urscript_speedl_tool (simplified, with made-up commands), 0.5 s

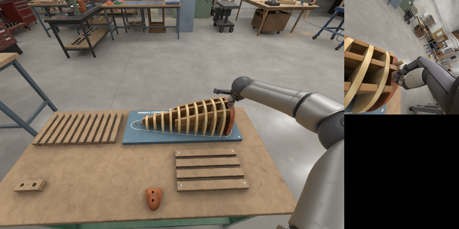R 289 463 515, 3 100 3, 47 -4 88, 0, tips 11 32 104, 18 39 104, 4 50 105, -8 36 47. Base. Camera 652, 0 72 69, 100 0 0

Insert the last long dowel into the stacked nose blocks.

speedl(in_tool([-0.006, 0.003, -0.002, 0.00, 0.00, 0.00]), a=5)
rq_move(255)
set_thumb([-0.002, -0.022, 0.008])
set_index([0.001, 0.005, 0.001])
set_middle([0.000, 0.019, 0.009])
set_ring([0.000, 0.000, 0.000])
set_base([0.000, 0.000, 0.000])
